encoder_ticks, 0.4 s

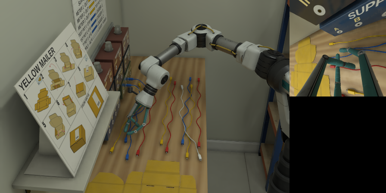R joints 108 68 -109 100 -100 44 14, 684 -296 66, 59 18 -79, -72 -32 -61, 40, tips 0 53 154, 11 7 200, -11 6 199. Torso joints 258. Base. Camera 891 945 1038, -20 -82 -53, -97 25 -3
3274,2825,812,3182,912,2553,2206,40,0,53,154,11,7,200,-11,6,199,258,0,0,2048

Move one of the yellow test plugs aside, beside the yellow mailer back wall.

3231,2776,816,3101,966,2497,2040,40,0,53,155,11,6,199,-10,6,199,258,0,0,2048
